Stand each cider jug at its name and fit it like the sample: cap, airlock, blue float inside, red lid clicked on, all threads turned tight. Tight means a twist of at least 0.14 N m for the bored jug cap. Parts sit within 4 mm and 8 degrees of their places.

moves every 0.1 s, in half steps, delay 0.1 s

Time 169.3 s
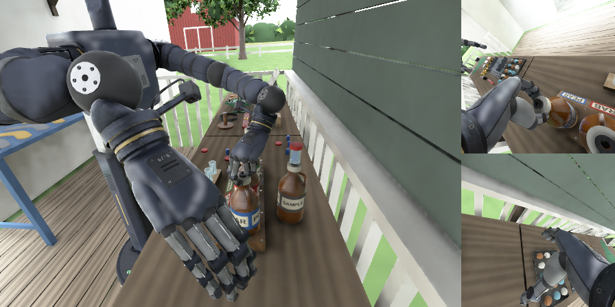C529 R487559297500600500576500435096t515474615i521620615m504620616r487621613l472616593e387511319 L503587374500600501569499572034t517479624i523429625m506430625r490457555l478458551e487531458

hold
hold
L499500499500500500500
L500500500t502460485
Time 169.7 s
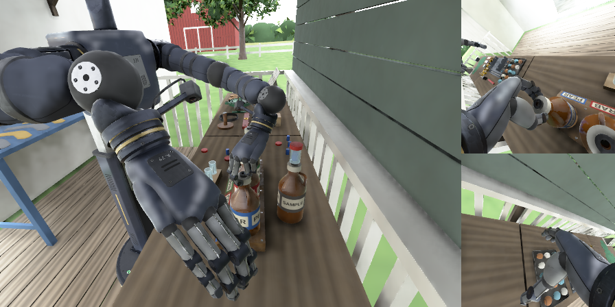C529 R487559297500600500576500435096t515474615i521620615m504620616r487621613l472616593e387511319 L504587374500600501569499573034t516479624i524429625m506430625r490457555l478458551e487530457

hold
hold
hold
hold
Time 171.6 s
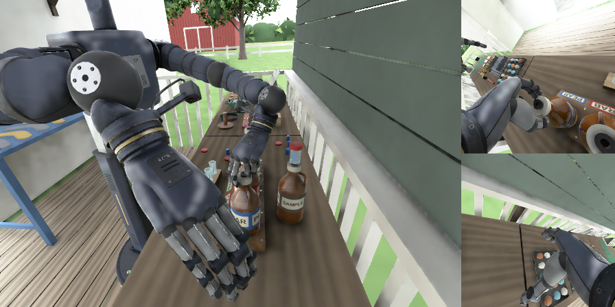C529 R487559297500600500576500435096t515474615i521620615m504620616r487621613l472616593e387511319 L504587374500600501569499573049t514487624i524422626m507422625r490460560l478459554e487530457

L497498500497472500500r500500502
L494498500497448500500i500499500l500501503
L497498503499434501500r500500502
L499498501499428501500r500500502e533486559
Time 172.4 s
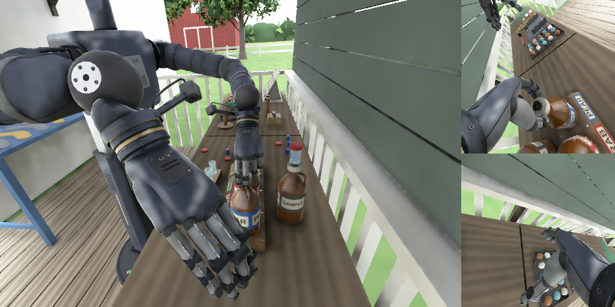C529 R487559297500600500576500435096t515474615i521620615m504620616r487621613l472616593e387511319 L503587374500600501500499600049t515486624i524421625m507421625r490460566l478461559e498529476

L501500501500416500500e482550489
L500500500500406500500
L500498497500402500500
L499500499501408499500t500499500i500501500m500501500e473498441
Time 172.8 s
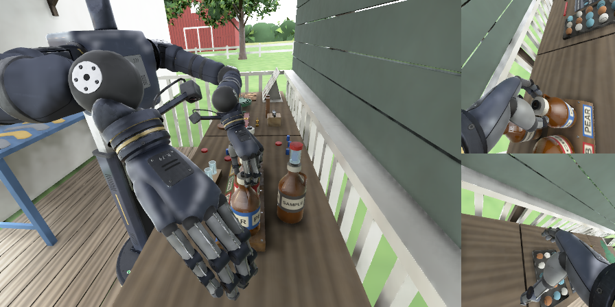C529 R487559298500600500576500435096t515474615i521620615m504620616r487621613l472616593e387511319 L503587374500600500441500581049t515486624i524421625m507421625r490460566l478461559e495537475

L499500499501422499500e476482441
L501500499501446499500
L501500501503474500500
hold
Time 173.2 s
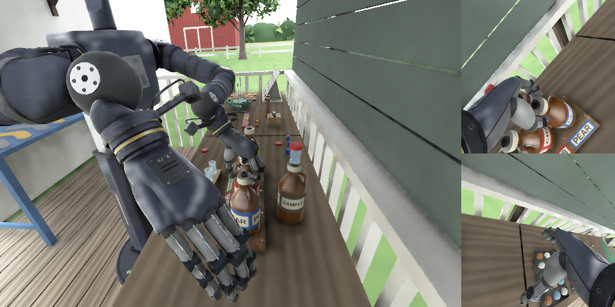C529 R487559297500600500576500435096t515474615i521620615m504620616r487621613l472616593e387511319 L503587373500600499407500536048t515485624i524422625m507421625r490460566l478461559e489536464

L500500503500500500500
hold
L500500500
L501500501
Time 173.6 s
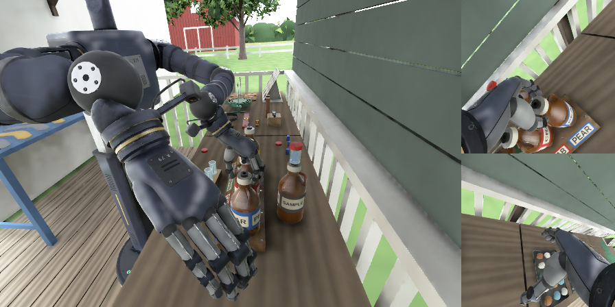C529 R487559297500600500576500435096t515474615i521620615m504620616r487621613l472616593e387511319 L503587374500600500406500533048t515485624i524422625m507422625r490460566l478461559e489536463

L504500504
L507500507t500493500i500507500m500508500
Lt500488500i500512500m500512500
Lt501497500i500502500m500502500
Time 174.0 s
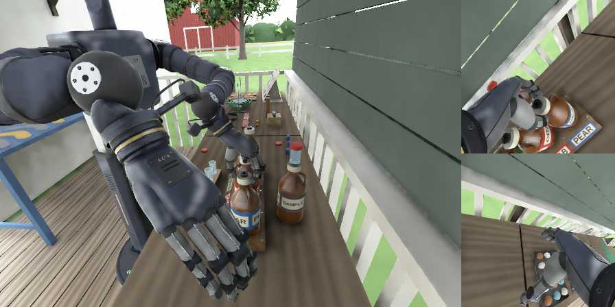C529 R487559297500600500576500435096t515474615i521620615m504620616r487621613l472616593e387511319 L504587374500600500406500534041t515482624i524426625m507426626r490460566l478461559e489536464

Lt501487498i499505499m500505498r500500499l501500499
Lt503473492i498511497m499512495r500500497l501500497
Lt504463486i498518495m499518493
L500500500500510500500r500500497l501500497
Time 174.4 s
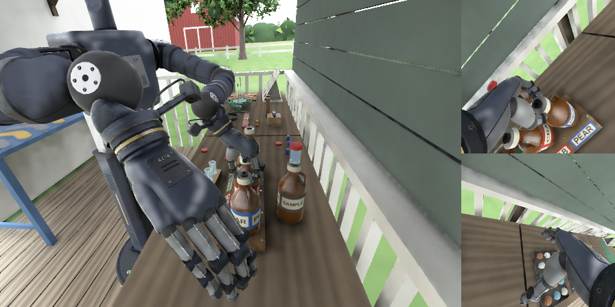C529 R487559297500600500576500435096t515474615i521620615m504620616r487621613l472616593e387511319 L504587374500600500406500534035t514478624i523427625m506427625r490460564l479461557e490536464

L500500500500534500500t504463486i498521494m499520493r500500497l501499498
L500500500500562500500l501499498e526492544
L500500500500584500500t504466487i498520494m500519493r500500497l500500498
L500500500499592501500t503473491i499515496m501514495l500500498
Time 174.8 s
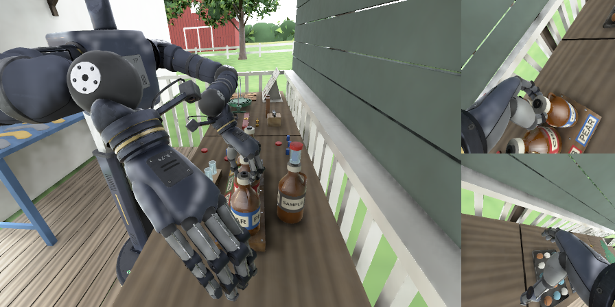C529 R487559297500600500576500435096t515474615i521620615m504620616r487621613l472616593e387511319 L504587375500600501423500563034t514477624i523428625m505428625r490460561l479460555e493536469

L499500501499588501500t503472491i499516496r500499497l500500498e522482539
L499500501500582500500t503468489i498518496m500516495l500499498
L499500501500578500500t504464487i498519495m499518494
L499500501500576500500t504463486i497520495m499519493r499499499l500499499
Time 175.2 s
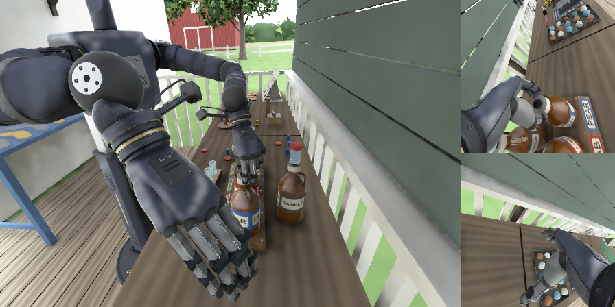C529 R487559297500600500576500435096t515474615i521620615m504620616r487621613l472616593e387512319 L504587375500600500477500597034t515477624i524428625m506428625r490459558l479460552e497533478

L499500501500576500500i498521494l500499499
L499500501500576500500r500499499
L499500501500578500500
L497500503500574500500e473486432
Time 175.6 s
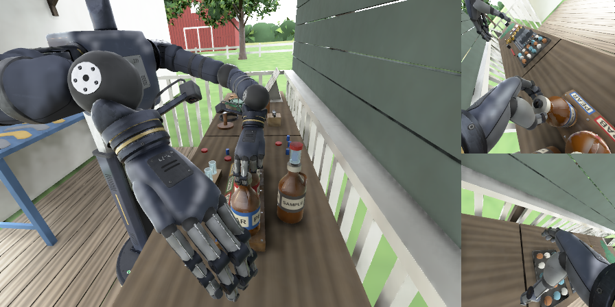C529 R487559297500600500576500435096t515474615i521620615m504620616r487621613l472616593e387511319 L504587374500600500534500594033t514477624i525428625m506428625r490458557l478459551e495535474

L497500503500566500500t505465486i497519494m500518493r500499499e470466427
L499500501499546499500t502482496i498509498m500509497r500499500
L499500501499520499500t501500500i500499500m500500501r500501500
Lt500501500i501498500m500498500r500501500
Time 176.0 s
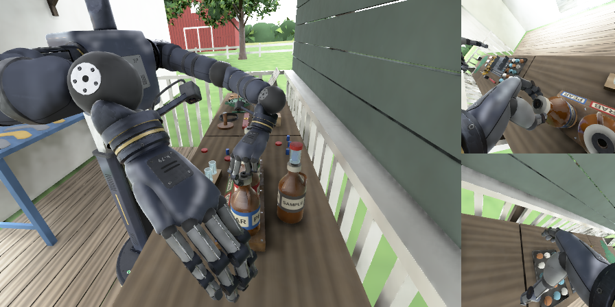C529 R487559297500600500576500435096t515474615i521620615m504620616r487621613l472616593e387511319 L504587374500600499569501573035t513478624i524428625m506428625r490458556l478459551e489531460

Lt501502500i501497500m500497500
Lt501502499i500496500m500496499
Lt501507500i500494500m500494500r500501502l500501501
Lt501505500i499497500m500496500r499499504l500501503
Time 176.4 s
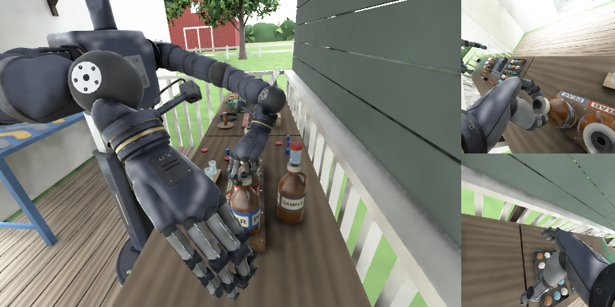C529 R487559297500600500576500435096t515474615i521620615m504620616r487621613l472616593e387511319 L504587375500600500569500572042t514481624i525424625m506424625r490459556l478459551e488531459

Lt501502500m500499500r500500505l500502506
L503498500501484499500t501501500i499499500m500499500r500501503
L501498501501460499500r500500502l500500503
L499500501500440500500r500500502l501500502e540496570
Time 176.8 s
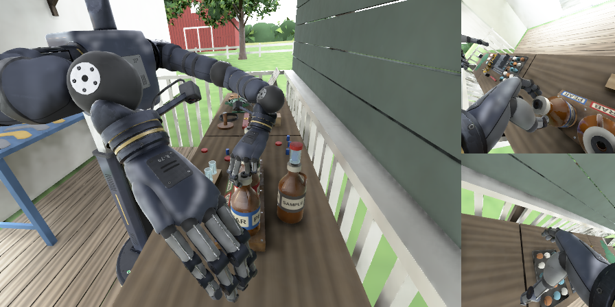C529 R487559297500600500576500435096t515474615i521620615m504620616r487621613l472616593e387511319 L504587374501600501562499578049t515485624i524421625m506421625r490459561l478461557e490531461

L499500501499430501500r500500502
L499498501499428501500r500500502l500500502e530468551
L497498500499430501500r500500502l500500502
L499500499499434501500r500500502e513464520
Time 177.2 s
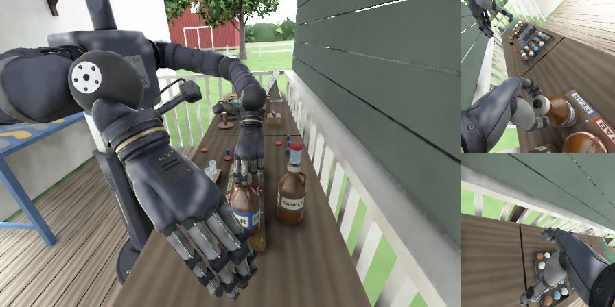C529 R487559297500600500576500435096t515474615i521620615m504620616r487621613l472616593e387511319 L504587375501600500515500599050t515486624i524421625m506420625r490459564l478461559e497527474

L499500499500434500500e504494510
L499498499501430501500r500501501e496530504
L500500500500422500500e488550492
L503500500500416500500
